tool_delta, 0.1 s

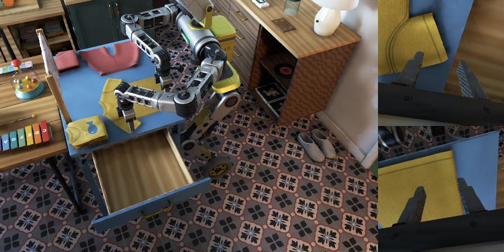R -116 1073 1146, 0 100 0, 39 0 -92, 52. L -272 1117 972, 0 100 0, 40 0 -92, 56. Base. Camera 1949, 0 76 65, 100 0 0

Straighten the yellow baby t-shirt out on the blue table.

R515515530500500500496 L500500508500500500497 B500500500
